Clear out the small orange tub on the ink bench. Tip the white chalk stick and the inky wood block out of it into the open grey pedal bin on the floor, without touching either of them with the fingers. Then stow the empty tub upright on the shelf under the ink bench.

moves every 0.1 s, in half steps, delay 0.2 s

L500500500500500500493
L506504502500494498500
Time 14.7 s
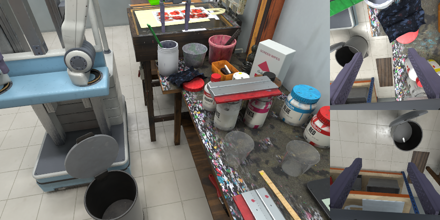C542 R385572366500600500598500518080e332516416 L510581455500600500598500518080e437519443

L514508502498486494488
L526516506496474490500
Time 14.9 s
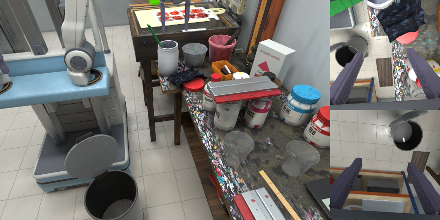C542 R385572366500600500598500518080e332516416 L510581455501600500598499519066e437519443

L536522508494466486492
L544528512494458484500
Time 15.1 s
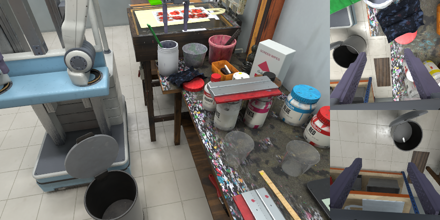C542 R385572366500600500598500518080e332516416 L512582455503600499597498524066e438519443

L548532514494454482493
L550532514492452482500
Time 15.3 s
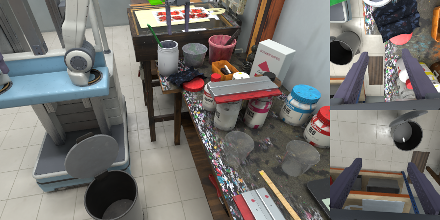C542 R385572366500600500598500518080e332516416 L516585456508600498592493537051e438519444

L552532514492452482493
L552532516492452482500
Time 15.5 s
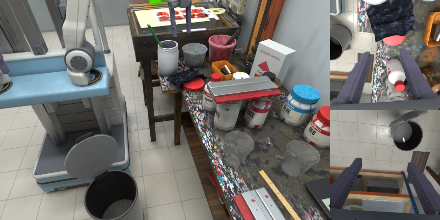C542 R385572366500600500598500518080e332516416 L519587457512599497588491547051e439520444

L552532516492452482493
L550532518492452482500
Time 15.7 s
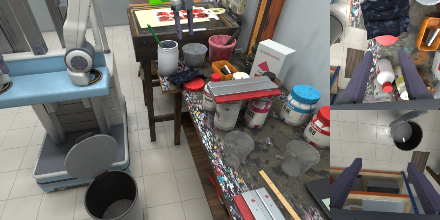C542 R385572366500600500598500518080e332516416 L524590458518598497578487561037e441520445

L550532518492454482492
L550530520492454480500
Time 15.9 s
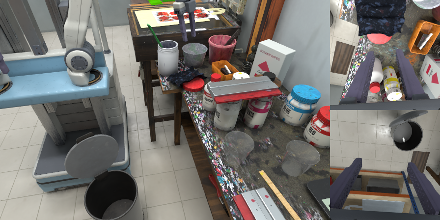C542 R385572366500600500598500518080e332516416 L527592459522598497571486569037e442520445

L550532520492454480493
L550532520490452480500
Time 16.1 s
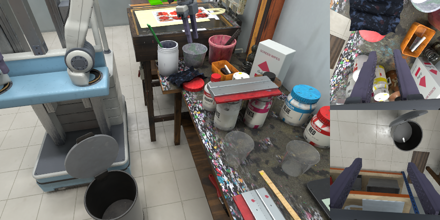C542 R385572366500600500598500518080e332516416 L532595461529596499559484579022e443521446

L550532522490452480500
L548532524488452480500
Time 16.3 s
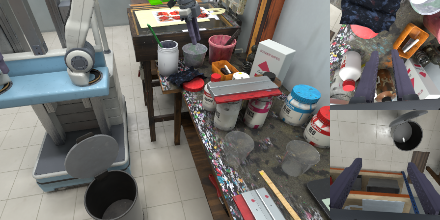C542 R385572366500600500598500518080e332516416 L535597462532595500550483585022e445521446

L548532524488454480500
L546532526488454480500
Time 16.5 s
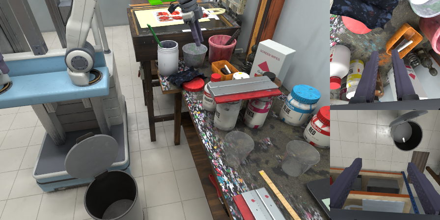C542 R385572366500600500598500518080e332516416 L540601465539592502534484593022e446522447

L546532526488454480500
L546534530488454480500
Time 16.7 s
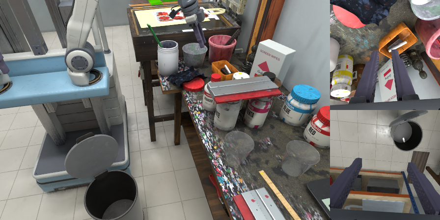C542 R385572366500600500598500518080e332516416 L544603467543590504521486597022e448523447

L546536530488454480500
L544538532486456480500
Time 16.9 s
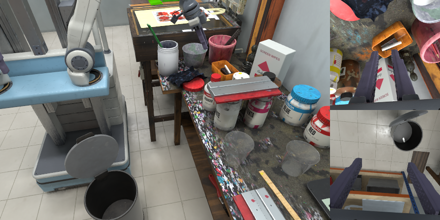C542 R385572366500600500598500518080e332516416 L547605468546588506511488599022e450524448

L544540534486456478500
L542542538484458478500
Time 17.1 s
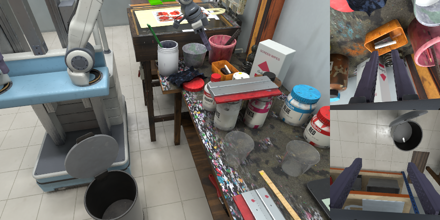C542 R385572366500600500598500518080e332516416 L551609471551586509495492600022e453525449

L542546540484458478500
L538548540484464480500
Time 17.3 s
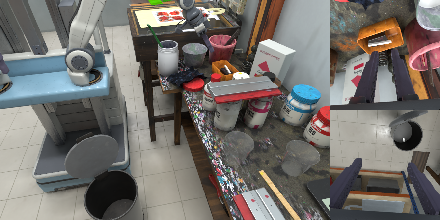C542 R385572366500600500598500518080e332516416 L554612474554584511485496599022e455527450

L534548538488470484500
L524536530492480488500
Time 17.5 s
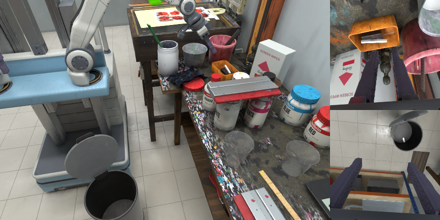C542 R385572366500600500598500518080e332516416 L557615477557581514474502597022e459529451

L514522520
L506508508498494496500
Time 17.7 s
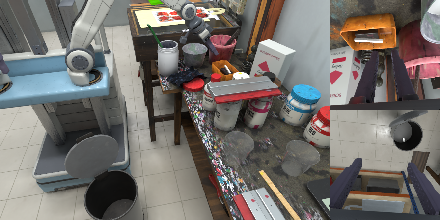C542 R385572366500600500598500518080e332516416 L560619479559579515468506595022e461531452

hold
hold
